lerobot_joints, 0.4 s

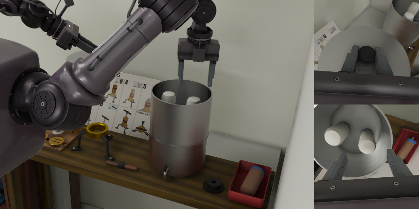R joints -28 144 29 89 -78 46 94, 502 -343 285, 0 0 -100, 46 -89 0, 72. L joints 131 51 -112 127 -32 0 122, 489 -2 311, 49 -67 -56, -80 -60 0, 29. Torso joints 626. Base. Camera -478 -738 751, 79 41 -46, 48 -88 4
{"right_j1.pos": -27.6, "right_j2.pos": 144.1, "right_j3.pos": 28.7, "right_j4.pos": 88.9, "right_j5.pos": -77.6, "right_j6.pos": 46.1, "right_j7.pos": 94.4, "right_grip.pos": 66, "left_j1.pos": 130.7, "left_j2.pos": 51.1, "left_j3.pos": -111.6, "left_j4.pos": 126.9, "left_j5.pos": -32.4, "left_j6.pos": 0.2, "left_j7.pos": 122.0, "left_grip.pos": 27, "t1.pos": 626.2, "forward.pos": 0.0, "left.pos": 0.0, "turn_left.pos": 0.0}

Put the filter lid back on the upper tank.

{"right_j1.pos": -26.6, "right_j2.pos": 146.0, "right_j3.pos": 28.1, "right_j4.pos": 86.8, "right_j5.pos": -79.2, "right_j6.pos": 48.4, "right_j7.pos": 92.2, "right_grip.pos": 66, "left_j1.pos": 130.7, "left_j2.pos": 51.2, "left_j3.pos": -111.6, "left_j4.pos": 126.9, "left_j5.pos": -32.3, "left_j6.pos": 0.1, "left_j7.pos": 121.9, "left_grip.pos": 1, "t1.pos": 626.8, "forward.pos": 0.0, "left.pos": 0.0, "turn_left.pos": 0.0}
